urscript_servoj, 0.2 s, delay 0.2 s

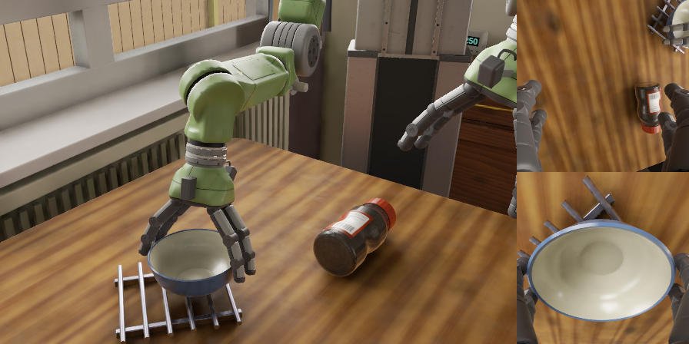R joints 11 9 19 69 150 97 61, 587 -299 830, 27 -5 -96, 20 98 0, 126, tips 18 -82 142, 18 81 142, -18 81 142, -18 -81 142. L joints -7 22 55 33 150 130 -159, 629 56 1037, 6 -30 -95, -57 -79 22, 126, tips 18 74 147, 18 -74 147, -18 -74 147, -18 74 147. Torso joints 781. Camera 1253 -44 1319, -88 -21 -44, -23 97 0
servoj([0.1968, 0.1602, 0.3313, 1.2083, 2.6236, 1.7015, 1.0623]) # right
rq_move(0) # right
set_thumb([0.018, -0.082, 0.142]) # right
set_index([0.018, 0.081, 0.142]) # right
set_middle([-0.018, 0.081, 0.142]) # right
set_ring([-0.018, -0.081, 0.142]) # right
servoj([-0.1221, 0.3909, 0.9513, 0.5759, 2.6231, 2.2717, -2.7824]) # left
rq_move(0) # left
set_thumb([0.018, 0.074, 0.147]) # left
set_index([0.018, -0.074, 0.147]) # left
set_middle([-0.018, -0.074, 0.147]) # left
set_ring([-0.018, 0.074, 0.147]) # left
set_torso([0.781])

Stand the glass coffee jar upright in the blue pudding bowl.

servoj([0.1991, 0.0841, 0.4295, 1.3116, 2.5466, 1.8709, 0.9823]) # right
set_thumb([0.018, -0.086, 0.139]) # right
set_index([0.018, 0.085, 0.139]) # right
set_middle([-0.018, 0.085, 0.139]) # right
set_ring([-0.018, -0.085, 0.139]) # right
servoj([-0.1679, 0.2139, 1.0350, 0.6982, 2.6026, 2.2632, -2.7171]) # left
rq_move(35) # left
set_thumb([0.018, 0.065, 0.148]) # left
set_index([0.018, -0.062, 0.149]) # left
set_middle([-0.018, -0.062, 0.149]) # left
set_ring([-0.018, 0.062, 0.149]) # left
